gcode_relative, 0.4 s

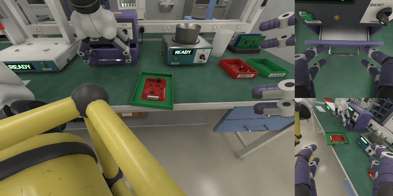R 565 56 997, -14 85 -51, 90 32 30, 202, tips 29 -117 235, 29 116 235, -29 116 235, -29 -116 235. L 397 601 871, 26 33 -91, 78 -63 0, 150, tips 29 88 235, 29 -88 235, -29 -87 235, -29 87 235. Camera 174 61 1125, 48 53 -70, 75 -67 0

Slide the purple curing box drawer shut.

T1 G91 G1 X0.0 Y0.1 Z0.0
T2 G91 G1 X19.3 Y23.3 Z-1.4 A2.4 B-2.1 C0.1 S149.8
